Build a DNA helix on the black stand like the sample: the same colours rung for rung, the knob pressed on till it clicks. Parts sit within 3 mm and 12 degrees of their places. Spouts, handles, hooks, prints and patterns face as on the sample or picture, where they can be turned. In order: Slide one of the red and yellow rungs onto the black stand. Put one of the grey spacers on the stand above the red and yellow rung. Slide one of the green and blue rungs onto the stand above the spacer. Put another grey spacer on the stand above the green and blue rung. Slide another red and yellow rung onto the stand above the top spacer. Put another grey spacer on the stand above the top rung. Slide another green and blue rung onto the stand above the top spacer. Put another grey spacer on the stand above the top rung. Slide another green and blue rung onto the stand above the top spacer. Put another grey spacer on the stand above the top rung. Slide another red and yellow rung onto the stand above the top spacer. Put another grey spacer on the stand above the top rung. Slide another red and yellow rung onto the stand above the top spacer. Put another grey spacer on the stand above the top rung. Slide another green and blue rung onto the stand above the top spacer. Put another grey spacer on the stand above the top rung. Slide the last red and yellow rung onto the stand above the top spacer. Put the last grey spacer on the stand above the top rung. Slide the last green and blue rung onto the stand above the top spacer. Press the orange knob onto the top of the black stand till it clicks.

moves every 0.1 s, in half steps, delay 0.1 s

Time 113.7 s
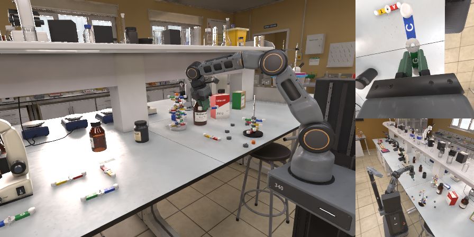C515 R536555504527595518555500416017e594504450

R584444573499556503500
R576450564499554503500
R561460552500550500500
R536476532500538500500
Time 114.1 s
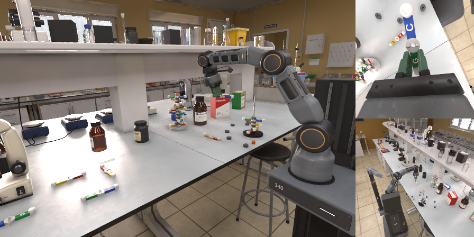C515 R553543519530595505516500401017e599504458

R518488517500526500500
R506496506500514500500
R503498501
hold
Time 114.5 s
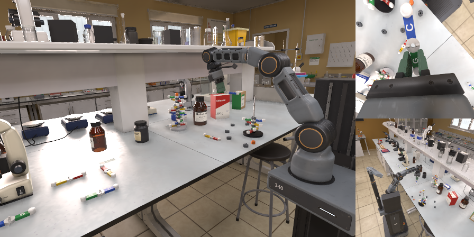C515 R559539524530595498495500400017e599506462

hold
B499500500
B493500503
B481500507
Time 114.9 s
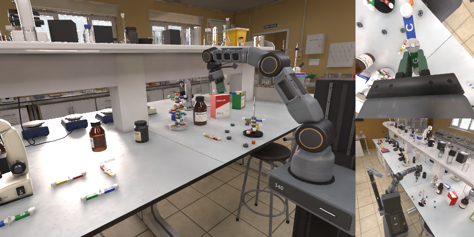C515 R559539524530595498495500400017e599506462

B467500513
B455499518
B447499521
B440499523
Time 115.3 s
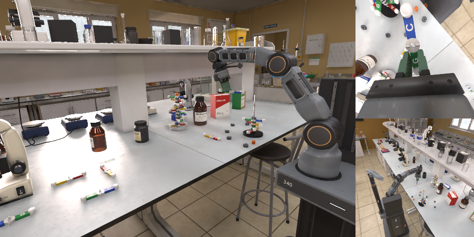C515 R568539528530595500500500400017e609506467

R501500502 B438499523
B438499525
B443499522
B450499519
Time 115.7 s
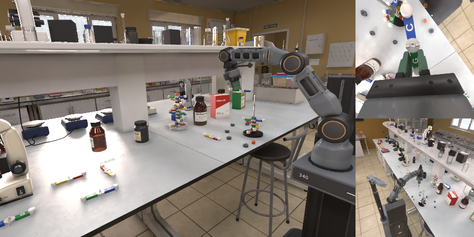C515 R585539537530595502506500400017e629506479

B460499515
R499500498 B472500510
B486500504
hold
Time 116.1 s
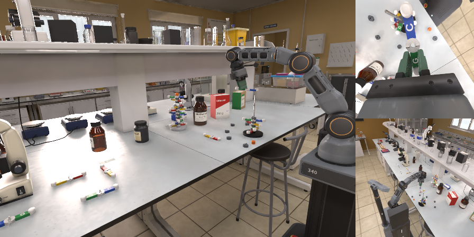C515 R594539543530595503510500401017e642506487

hold
hold
hold
R513504512501500497500
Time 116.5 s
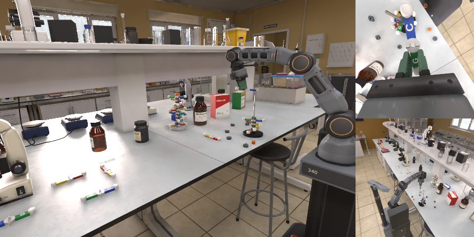C515 R594539542530595503510500401017e643506488

R530508525501500493500
R553514545502500488500
R567520557501500487500
R567526557501500487500
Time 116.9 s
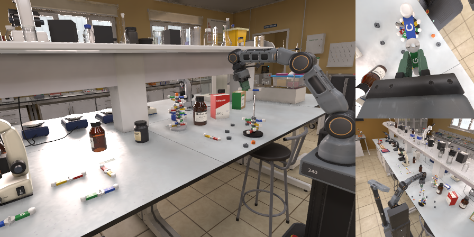C515 R601541549535593504510500401017e644506489

R554530547501500487500
R531530528
R513526510502500495500
R503514501
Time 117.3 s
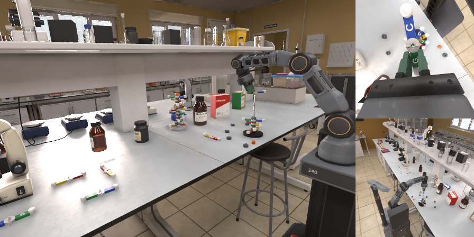C515 R611548558542591504510499401017e646507493

hold
hold
R500500500
R500502500
R500504500
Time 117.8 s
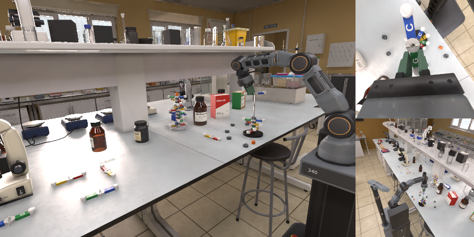C515 R611549558543590505510500401017e646507493

R500508500
R500510500
R500510500
R500510500
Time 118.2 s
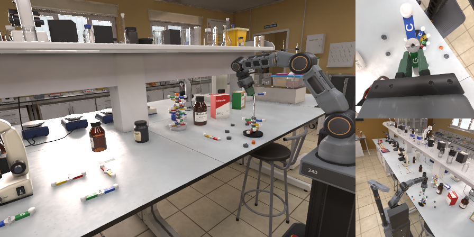C515 R611551558543590505510500401017e646507493

R500510500
R500510500
hold
hold
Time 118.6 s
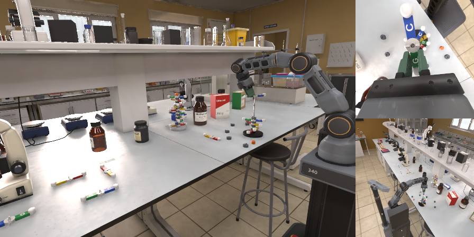C515 R611553558543590505510500401017e646507493

hold
R500522500
R500548500
R500580500
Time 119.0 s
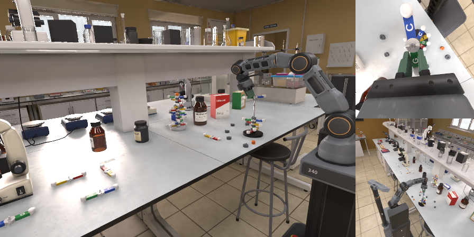C515 R611556558543590505510500401017e646507493

R499598498
R499602498
R500592500
R500568500
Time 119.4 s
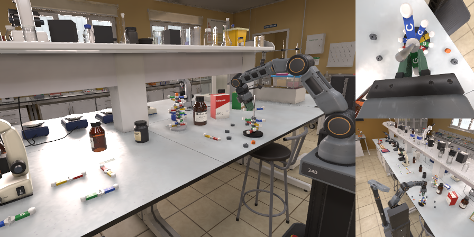C515 R611576558543590505510500401017e645509495

R500542500
R500522500
R500510500498500501518
R500504500
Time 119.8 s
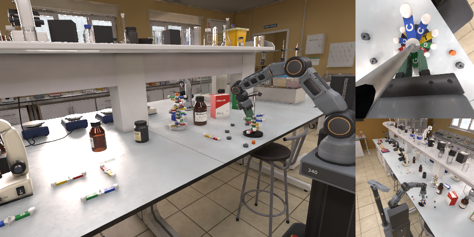C515 R611585558543590505510500401017e643511497

hold
hold
hold
hold
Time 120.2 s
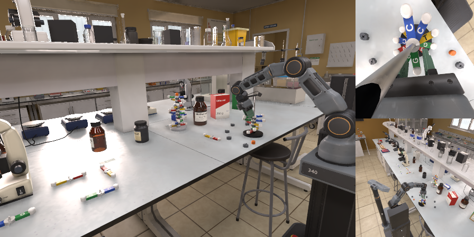C515 R611585558543590504510500401035e643511497

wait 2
R485484500500500506515
R467470503500502515500
R455470527498506538500
R454480556495508561500
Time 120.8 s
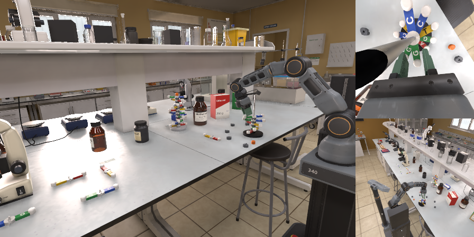C515 R606581558535594503509500400036e643511497

R464496586495508571500
R472514600496510575500
R479530602498514574500
R485536597500518574500
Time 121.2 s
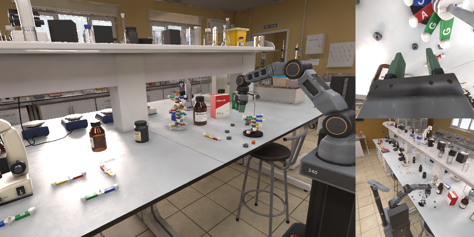C515 R598582576484599498503499400050e648514505

R490540593503522570500
R494546595506524567500
R494550597511526563500
R497552592511526558500
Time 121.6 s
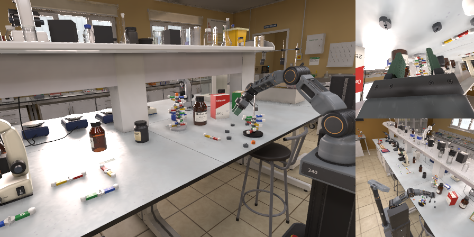C515 R596590596439579506488498401050e654523517

R498550574512522549500
R501548556510518541500
R499538530509510527500
R501532513504504516500
